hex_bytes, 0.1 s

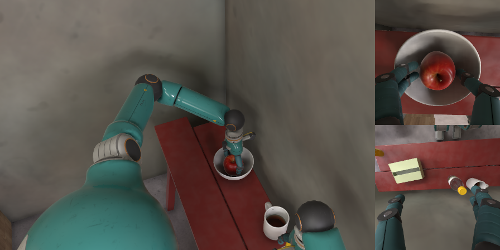R 189 964 373, 0 100 0, -31 0 95, 126, tips 0 -75 146, 12 74 147, -12 74 147. L 73 1241 881, 0 100 0, 31 0 -95, 74, tips 0 46 146, 12 -46 147, -12 -46 147. Camera 1800, -6 75 65, 100 8 0

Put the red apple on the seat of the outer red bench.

8008008008008008000008008008008008008008008008007FD80680080080080057F8007E7804800800800800800800
